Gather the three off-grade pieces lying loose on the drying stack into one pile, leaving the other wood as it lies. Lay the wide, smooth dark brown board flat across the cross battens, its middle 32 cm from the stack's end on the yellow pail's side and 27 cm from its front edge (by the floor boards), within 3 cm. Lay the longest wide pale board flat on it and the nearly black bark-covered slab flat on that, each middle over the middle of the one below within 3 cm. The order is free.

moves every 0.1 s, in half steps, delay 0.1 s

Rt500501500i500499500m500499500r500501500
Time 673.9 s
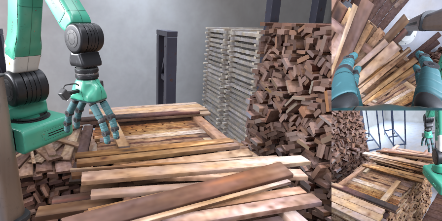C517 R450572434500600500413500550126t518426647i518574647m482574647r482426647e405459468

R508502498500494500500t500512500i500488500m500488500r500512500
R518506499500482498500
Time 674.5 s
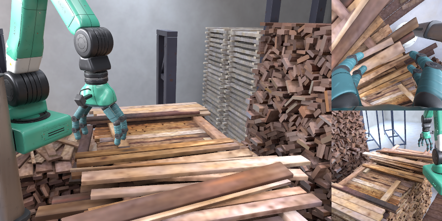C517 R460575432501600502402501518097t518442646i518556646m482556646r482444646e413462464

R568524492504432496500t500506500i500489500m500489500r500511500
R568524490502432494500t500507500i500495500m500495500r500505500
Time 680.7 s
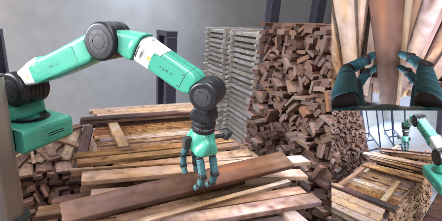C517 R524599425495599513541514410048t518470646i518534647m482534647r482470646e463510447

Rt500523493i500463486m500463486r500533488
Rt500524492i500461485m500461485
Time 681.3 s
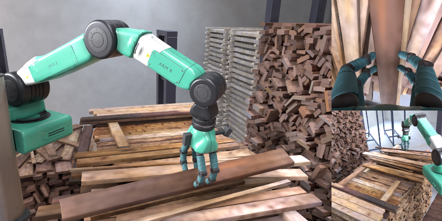C517 R524598426495599513541514410048t518470646i518534647m482534647r482470646e463509448

R492496564496502498500
R489494584494502498500
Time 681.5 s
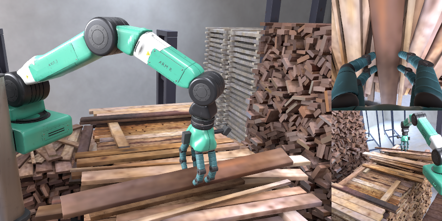C517 R523598431495599512540513409048t518470646i518534647m482534647r482470646e462505452

R487494600492502498500
R486494606492502498500
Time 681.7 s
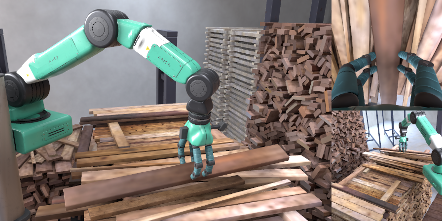C517 R522598440496599510540510409048t518470646i518534647m482534647r482470646e461499459

R486494610492504498500
R486494610492504498500
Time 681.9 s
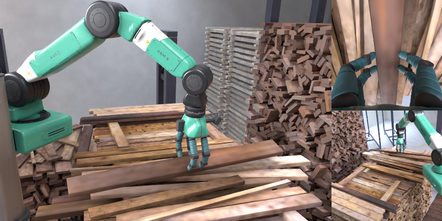C517 R520598454497600506538506408048t518470646i518534647m482534647r482470646e459495466

R486494610494504496500
R486496608494502496500
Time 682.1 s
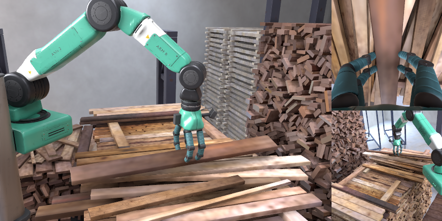C517 R519598463498600503538504407048t518470646i518534647m482534647r482470646e458491473

R486496608492502498500
R486496610492502498500
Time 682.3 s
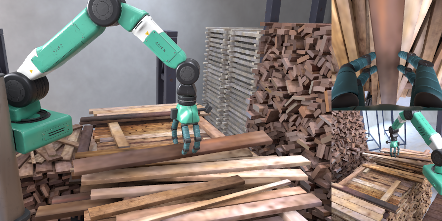C517 R517597478500600500536500407048t518470646i518534647m482534647r482470646e457489481

R486496608494504498500
R484496608494504498500
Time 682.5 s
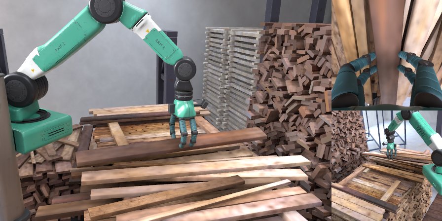C517 R515597489501600497535497406048t518470646i518534647m482534647r482470646e456488488

R482500607494504498500
R480502607492502498500
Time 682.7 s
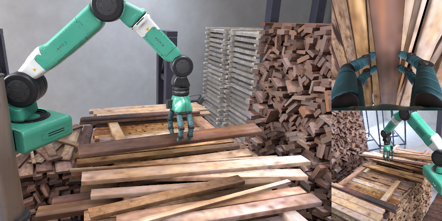C517 R514597498502600495534495406048t518470646i518534647m482534647r482470646e454487495

R476504605492502498500
R474506607494502498500
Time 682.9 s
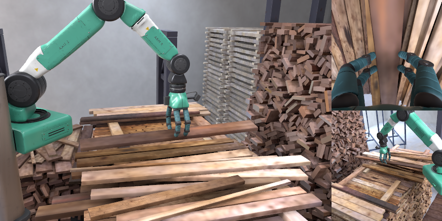C517 R512598509502600492533492406048t518470646i518534647m482534647r482470646e453487503

R472510605494504498500
R471514603492504498500
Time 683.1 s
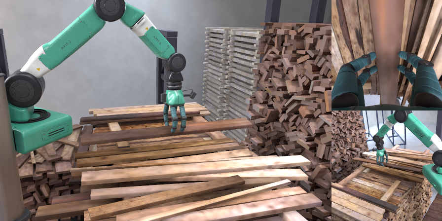C517 R509599520503599490532489406048t518470646i518534647m482534647r482470646e452488510

R467516603492502498500
R463518603494502496500
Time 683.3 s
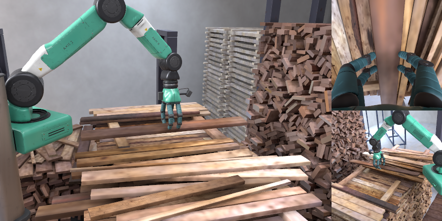C517 R506601531504599487531486406048t518470646i518534647m482534647r482470646e450490517

R463520599494504496500
R461520599492504498500
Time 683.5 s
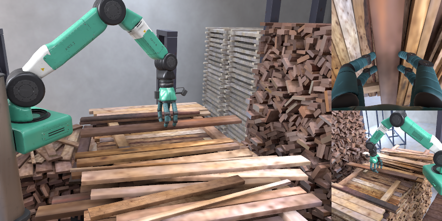C517 R502603542505599484529483406048t518470646i518534647m482534647r482470646e448492525

R459522599492502498500
R459522597494502498500
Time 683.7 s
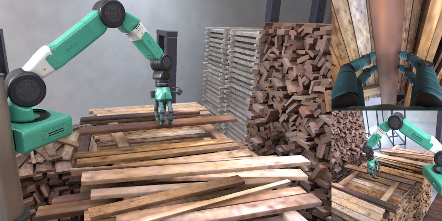C517 R496606555506598480528479406048t518470646i518534647m482534647r482470646e446496532

R463522591494502498500
R467522585494502498500
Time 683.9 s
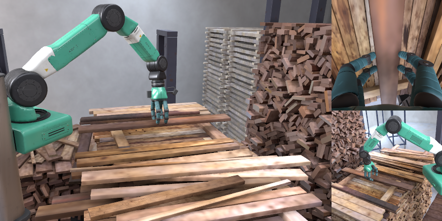C517 R492608565507597478527477406048t518470646i518534647m482534647r482470646e444500539

R474526569496502498500
R480530549
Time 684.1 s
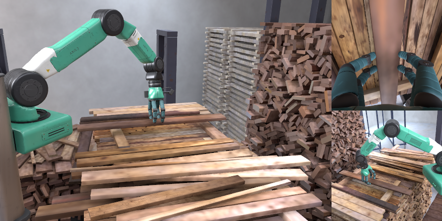C517 R489611573507597476526475407048t518470646i518534647m482534647r482470646e442504545

R489528528500500500500
R495522516
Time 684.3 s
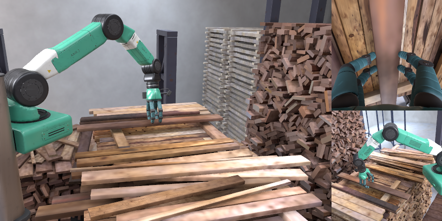C517 R488614576507597476525475407048t518470646i518534647m482534647r482470646e442508548

R498516508500500500500
R498512502
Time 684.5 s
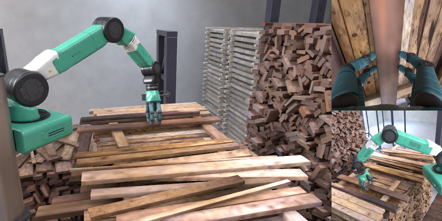C517 R487617577507597475525474407048t518470646i518534647m482534647r482470646e443509549

hold
hold
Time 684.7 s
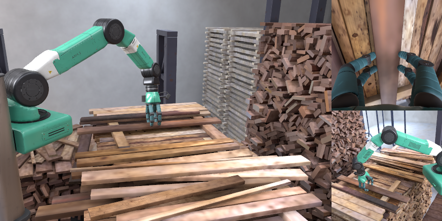C517 R487617577507597475525474407048t518470646i518534647m482534647r482470646e443510549

R500504498t500513497i500477494m500477494r500519496
R500504498500500500500t500501500i500500501m500500501r500501500
Rt500498500i500502500m500502500r500498500
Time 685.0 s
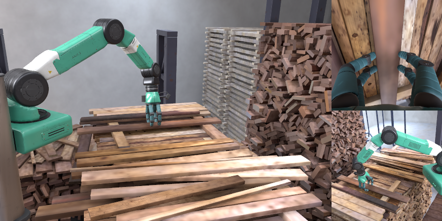C517 R487617577507597475525474407048t518470646i518534647m482534647r482470646e443510549

Rt500496500i500504500m500504500r500496500
Rt500491500i500508499m500508499r500490500
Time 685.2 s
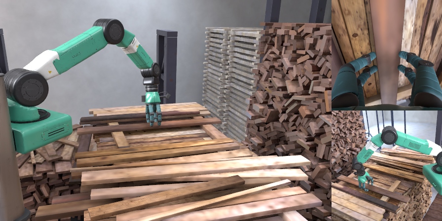C517 R487617577508597475525474407051t518468646i518535647m482535647r482469646e442510549

Rt500491501i500509500m500509500r500490501
Ri500508500m500509500r500493501
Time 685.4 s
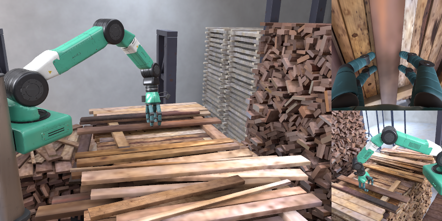C517 R487618577507597475525474407059t518464646i518539647m482539647r482464646e443510549

Ri500501500m500501500r500497500
Ri500498500m500498500
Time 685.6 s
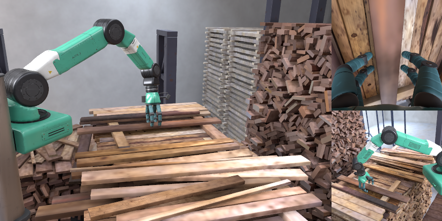C517 R487618577507597475525474407068t518459647i518543647m482543647r482459647e443510549

hold
hold
R500482502
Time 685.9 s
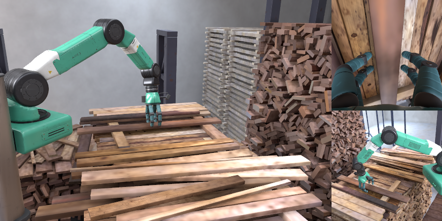C517 R487618577507597475525474407067t518459647i518542647m482542647r482459646e443510549

R500462500
R502436494
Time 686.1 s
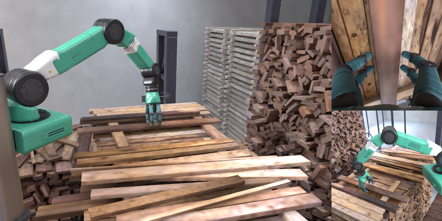C517 R487615577507597475525474407066t518459647i518542647m482542647r482459646e442508548

R507422484
R517428457502500502500
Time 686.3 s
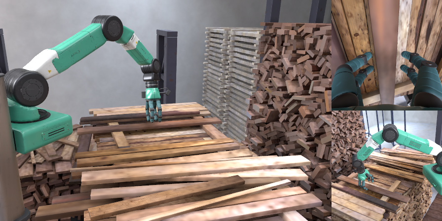C517 R488608576508597475525474407066t518459647i518542647m482541647r482459646e440503545

R528444427504502502500
R535464407506502502500
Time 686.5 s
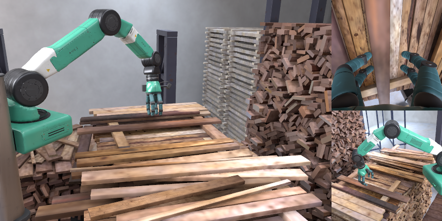C517 R491599568507597477525476406066t518459647i518542647m482541647r482459646e441497539

R537480403506500502500
R539490399506500504500
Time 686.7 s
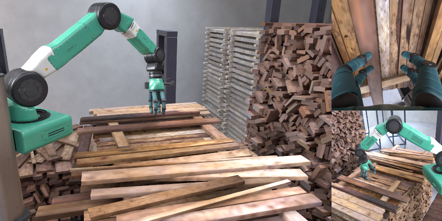C517 R494597561506598479525478406066t518459647i518542647m482541647r482459646e443492532

R539490399506500504500
R539490397508502502500
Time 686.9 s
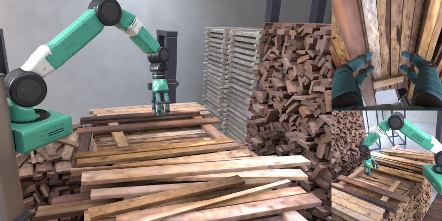C517 R498597550504598481525481405066t518459647i518542647m482541647r482459646e445490525

R539490399508502502500
R539492399506500502500
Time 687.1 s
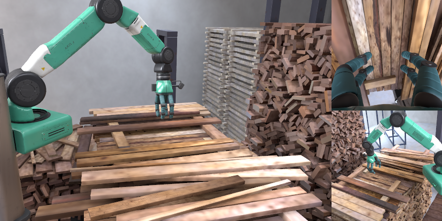C517 R503595537503599485525485404066t518459647i518542647m482541647r482459646e448488518

R539494399506500502500
R537496397506500502500
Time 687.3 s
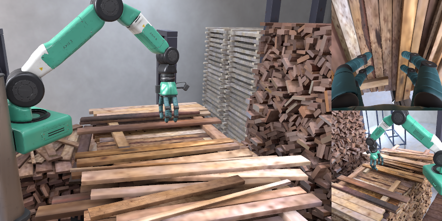C517 R507595529503599487525486404066t518459647i518542647m482541647r482459646e450487511

R537496397506500502500
R539498399506502502500
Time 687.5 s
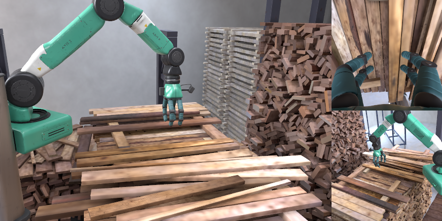C517 R511594518502599489525489404066t518459647i518542647m482541647r482459646e452487505

R539500399506502502500
R539502399506500502500
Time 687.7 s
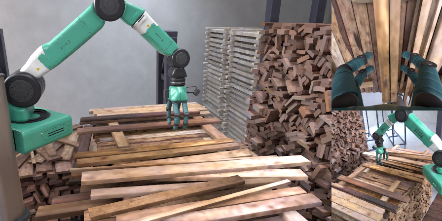C517 R515594507501600492525492403066t518459647i518542647m482541647r482459646e455488498

R539504399506500502500
R539506399506500502500
